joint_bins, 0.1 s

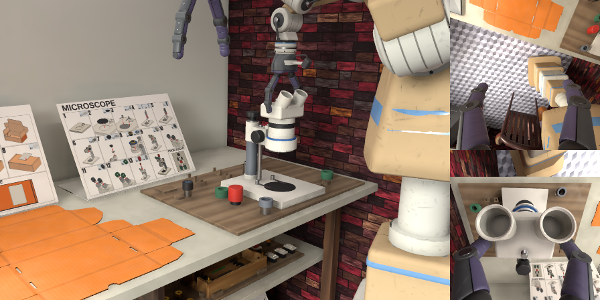R joints 129 27 -126 99 -68 30 89, 412 -258 272, 0 0 -100, 36 93 0, 97, tips 0 -57 147, 0 56 147. L joints 159 24 -136 97 -79 57 -127, 351 290 438, 0 0 -100, 0 -100 0, 126, tips 0 75 146, 0 -74 147. Torso joints 530. Base. Camera -30 933 452, 45 -86 -24, -88 -47 1

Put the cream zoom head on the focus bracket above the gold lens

128 128 128 128 128 128 128 163 128 113 128 128 152 130 128 128 128 128 128 128 128 255 128 128 128 128 128 128 128 128 128 128
